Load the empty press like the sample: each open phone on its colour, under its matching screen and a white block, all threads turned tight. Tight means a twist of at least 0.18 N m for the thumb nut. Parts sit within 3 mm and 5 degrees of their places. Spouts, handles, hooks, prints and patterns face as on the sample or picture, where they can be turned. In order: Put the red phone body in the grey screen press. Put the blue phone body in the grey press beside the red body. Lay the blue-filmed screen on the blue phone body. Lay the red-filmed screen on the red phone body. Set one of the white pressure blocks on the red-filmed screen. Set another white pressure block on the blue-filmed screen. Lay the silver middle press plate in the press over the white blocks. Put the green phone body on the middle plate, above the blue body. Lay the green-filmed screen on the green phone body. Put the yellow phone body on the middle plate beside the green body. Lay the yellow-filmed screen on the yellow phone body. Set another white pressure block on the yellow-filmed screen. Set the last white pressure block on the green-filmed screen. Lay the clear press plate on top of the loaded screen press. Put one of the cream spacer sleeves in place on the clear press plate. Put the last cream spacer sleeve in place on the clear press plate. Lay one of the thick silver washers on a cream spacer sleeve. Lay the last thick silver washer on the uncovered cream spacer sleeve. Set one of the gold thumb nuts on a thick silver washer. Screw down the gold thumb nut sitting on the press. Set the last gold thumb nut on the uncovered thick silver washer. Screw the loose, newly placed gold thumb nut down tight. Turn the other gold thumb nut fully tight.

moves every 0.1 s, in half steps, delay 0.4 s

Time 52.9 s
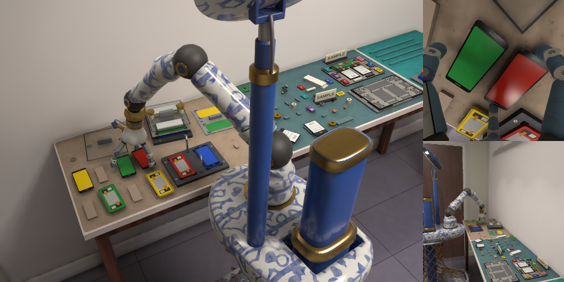C540 R421757534485598491585518549138t500420646i563536646m432539645e482642506

R500498500i500503502
R500492500i501500499
R503480501
R508458498i501499497m502499500
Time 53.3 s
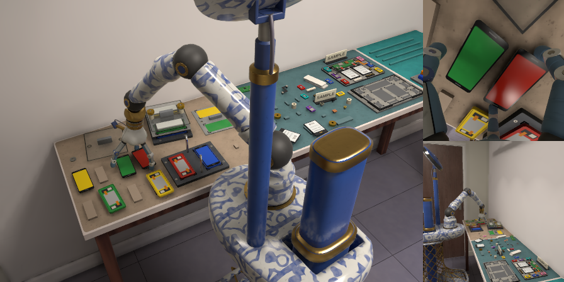C540 R421757534485598491585518549138t500420646i562536647m432538643e482642506

R517438493i500499497m502499499
R544430481500502500500i498499498
R577436470499504498500i497499500
R602458462499504498500i495499503m502500499
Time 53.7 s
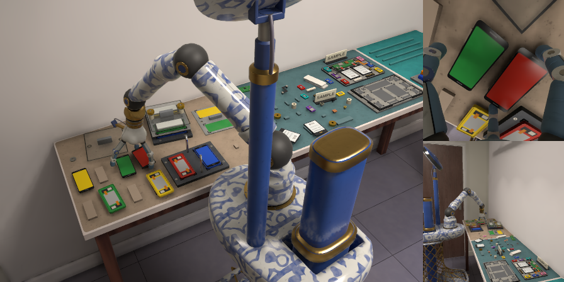C540 R421754534485598491585518549138t500420646i564536646m433538643e484640505

R613488458499504498500i492499505
R607518459499504498500
R594538464499504498500
R560542477
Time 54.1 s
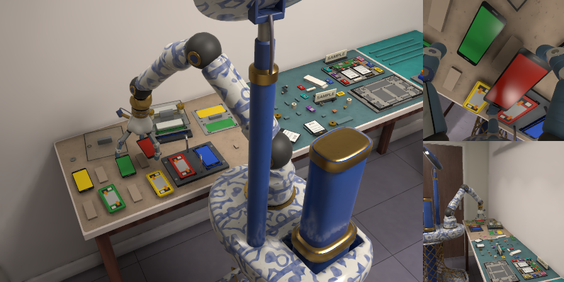C540 R434740529484598492586518548138t500420646i564536644m433538642e498626497

R528536489499502498500i503501498
R510520497i505502497
Ri505503496
Ri503503496
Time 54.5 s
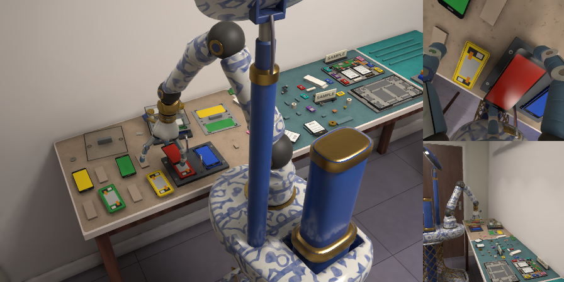C540 R455745521483598492587518545137t500420646i561536648m432538641e507621495

Ri500501498m502499499
R500502500498500501500i496499502
R501506502496500509500i493497505
R501510502494502519500i492497506m501500499
